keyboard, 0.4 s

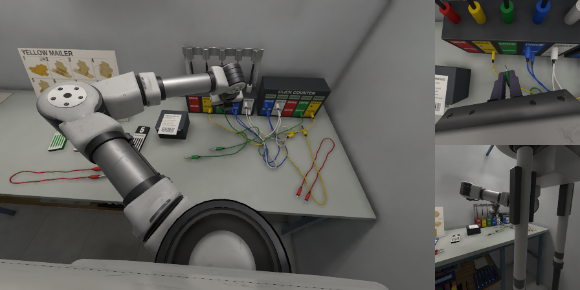R 20 460 534, -10 86 49, 98 -1 21, 10. Base. Head 4 54. Camera 585, 0 81 59, 100 0 0

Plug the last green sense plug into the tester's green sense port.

> d4 f54 w28 e13 x9
